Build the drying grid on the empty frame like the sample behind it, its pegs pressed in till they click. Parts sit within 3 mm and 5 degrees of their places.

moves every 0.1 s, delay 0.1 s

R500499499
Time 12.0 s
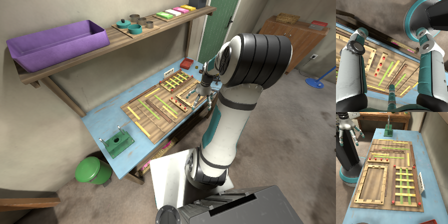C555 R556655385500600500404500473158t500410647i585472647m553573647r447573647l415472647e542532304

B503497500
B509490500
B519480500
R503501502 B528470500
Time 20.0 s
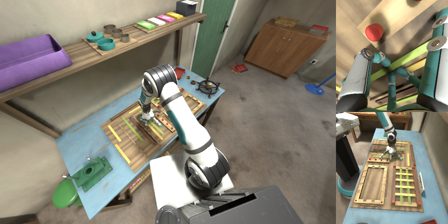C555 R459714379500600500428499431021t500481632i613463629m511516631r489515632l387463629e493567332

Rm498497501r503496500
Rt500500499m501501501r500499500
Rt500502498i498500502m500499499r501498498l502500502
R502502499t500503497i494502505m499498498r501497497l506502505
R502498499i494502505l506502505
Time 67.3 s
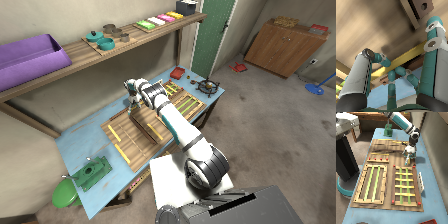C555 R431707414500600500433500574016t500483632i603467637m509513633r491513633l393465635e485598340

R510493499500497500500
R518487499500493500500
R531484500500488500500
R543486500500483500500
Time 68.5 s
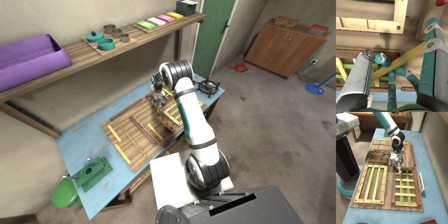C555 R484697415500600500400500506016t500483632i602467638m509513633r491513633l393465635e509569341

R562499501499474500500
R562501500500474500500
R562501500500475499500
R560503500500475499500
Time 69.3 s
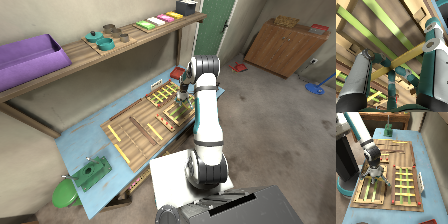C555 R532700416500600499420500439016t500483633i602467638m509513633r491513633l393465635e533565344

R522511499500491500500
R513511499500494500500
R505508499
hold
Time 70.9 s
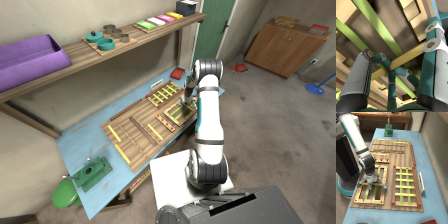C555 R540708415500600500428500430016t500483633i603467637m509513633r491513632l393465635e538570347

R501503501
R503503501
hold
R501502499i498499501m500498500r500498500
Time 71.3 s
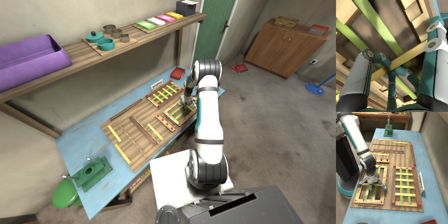C555 R540709416501600499428500430016t500483633i605468636m510513633r491513632l393465635e538571348

R501502498501500502500t500501500i499499500m500499500r500499500
Rt500499500i499500500m500501500r500501500
Ri499500501m501502500
Rt500498500i499500501r499502500
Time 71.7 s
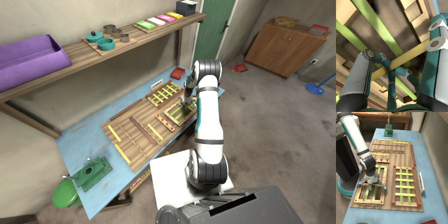C555 R540709416501600499428500431016t500483633i607467634m510512632r491512632l393465635e538571348

Rt500498500i499500501m501502500r499502500
Rt500496500i497501503m502503500r498503500
Rt500495500i499500501m503505500r497505500l498499498
Ri501499499l496499497
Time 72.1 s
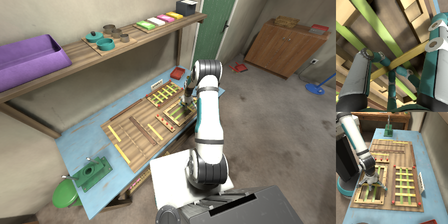C555 R540710416500600500428500431022t500479633i609466633m511515632r489515632l393465635e538571348

Rt500499499i499499500l496499496
Ri501498499l496499496
Ri502497497l496499497
Ri503497496
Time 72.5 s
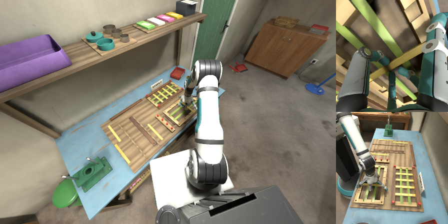C555 R540710416500600500428500431029t500477632i608466633m513518632r487518632l389464631e538571348

Ri504497496
Ri504498496
R500498499i504498495
R498490497l498499498
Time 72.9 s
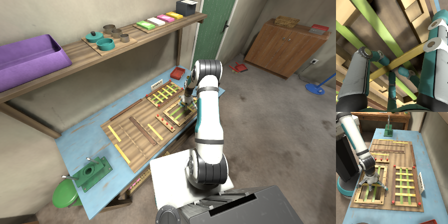C555 R540710416500600500428500431029t500477632i611463631m513518633r487518632l389464631e538571348

R494482493i504500497
R483480483i503500498
R472484473i503500497
R464488465i500500499
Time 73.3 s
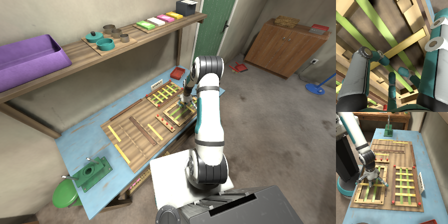C555 R535703411500600500428500431029t500477632i612463630m513518633r487518632l387463629e537565344

R461491462i502500498
R460494461i502499498
R460496461i502499498
R460497461i504499496
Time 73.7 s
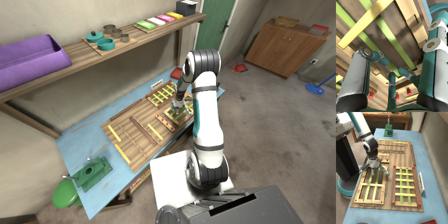C555 R519700395500600500428500431029t500477632i610464632m513518633r487518632l387463629e528556337

R460497461i503499497
R461499461499501501500
R461500461i503499497
R461502461
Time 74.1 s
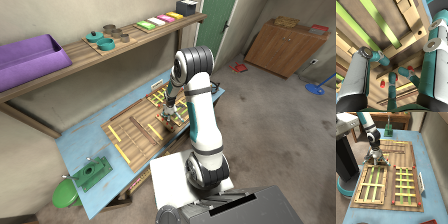C555 R502700379500600500427500431029t500477632i611464631m513518633r487518632l387463629e519550329

R461503461500500500500
R462504463
R464505465
R470506470
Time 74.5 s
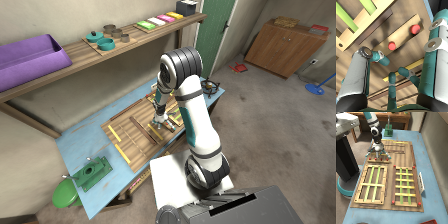C555 R485701363501600500427501431029t500477632i612464630m513518633r487518632l387463629e509548323

R476507474
R482508481
R487508487
R494505493
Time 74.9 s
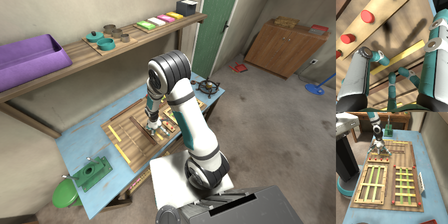C555 R475705354501600500427501431029t500477632i612464630m513518633r487518632l387463629e501549319

hold
hold
hold
hold
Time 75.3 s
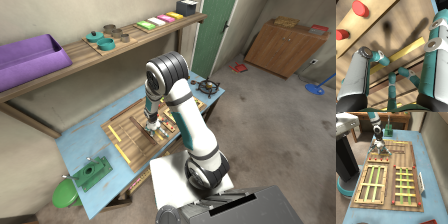C555 R474706352500600500427500431029t500477632i612464630m513518633r487518632l387463629e500550319

R501505499
R501512499
R500516499
R501516499
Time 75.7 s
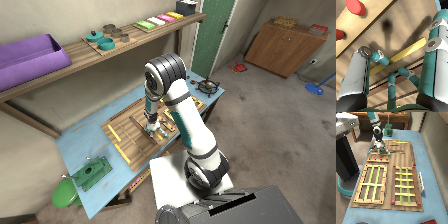C555 R474709352500600500427500431029t500477632i612464630m513518633r487518632l387463629e498552321

R501513499
R501509499
R501505500
R502505500t500503500i501500499m498498501r501498501
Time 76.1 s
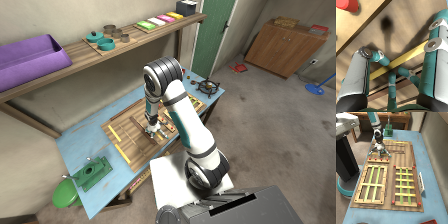C555 R473713353500600499427499431029t500477632i612464630m514518632r487518631l387463629e496556324

Rt500505500r502497501
Rm497497501
Rt500504500i502499498m497497500r503497500
Rt500504500m497497500r503496500
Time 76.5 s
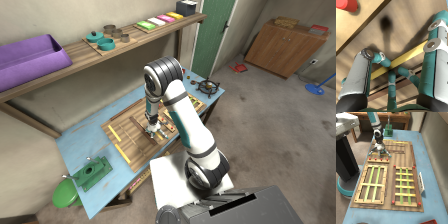C555 R473713352499600498427498431023t500482632i610464631m513517633r489515632l387463629e496556324

Rt500504500
Rt500499500m497497500r499500500
Rt500499500m497497501r499500500
Rt500502499m500501500r501498499l501501501
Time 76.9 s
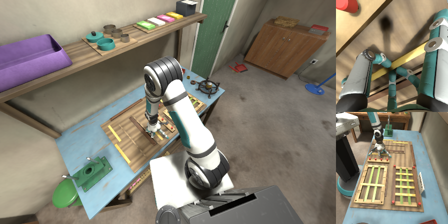C555 R473714353500600499427499431018t500484632i612464630m511514632r491514633l387463629e496556324

Ri498501501l503501503
R501500498501501500500i497501503m501501499r502498499l504502504
R501496498i497501503l504502504
R502488499i499500501l504501503
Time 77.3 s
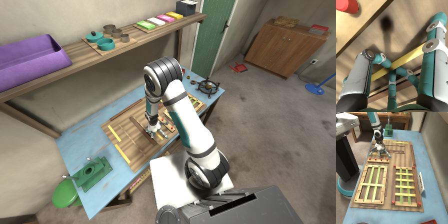C555 R474714352500600499427499432018t500484632i608465634m511514632r491514633l390464632e496556324

R504478502i499500501r500497499
R512471509m500499499l501500501
R522470519m499500500l504501503
R531473528l504501503
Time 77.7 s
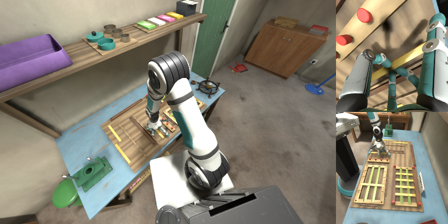C555 R477705355500600500427500432018t500484633i607465634m511515632r491513633l393465634e501551321

R537477533r501498498l502501501
R540482535500499499500l501501501
R540485536l502501501
R540489536
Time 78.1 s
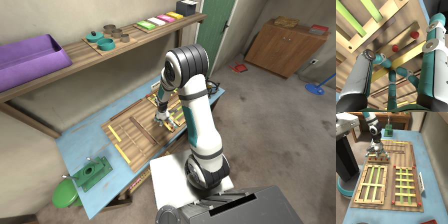C555 R492696369500600500427500431017t500484633i607465634m511515632r491513632l396466637e512546321

R541491536
R541493536
R541494537
R541495537
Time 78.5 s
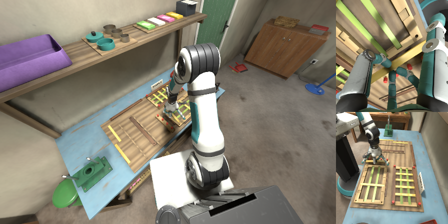C555 R509693385500600500428500431017t500484633i607465634m511515632r491513632l399467638e522547326

R541497537501499500500
R541500537
R541502536
R541504536
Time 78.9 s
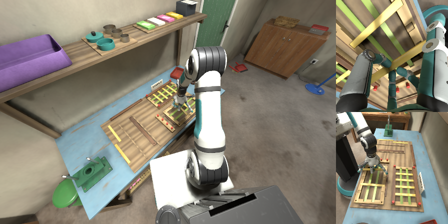C555 R526692401500600500428500430017t500484633i607465634m511515632r491513632l399467638e530552333

R541506536
R539509535
R536511533
R530514527
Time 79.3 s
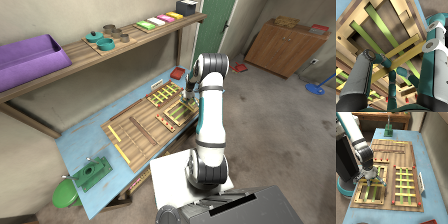C555 R542696417500600500428499430017t500484633i607465634m511515632r491513632l399467638e539561341

R524516521
R517517514
R510516508
R504511503t500503498r500499500
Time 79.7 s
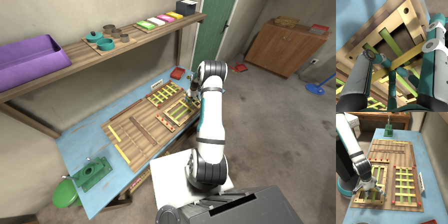C555 R551703425500600500428499430017t500484633i607465634m511515632r491513632l399467638e544572348

R501504501
hold
hold
R499489498500499500500
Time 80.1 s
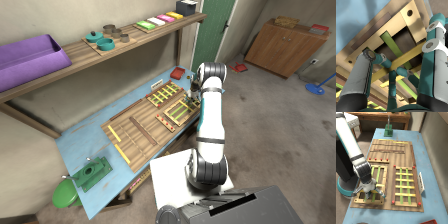C555 R552705426500600500428500430017t500485632i607465634m510516632r491513633l399467638e545575349

R498480497
R490472490500500500500
R480471481
R470475472
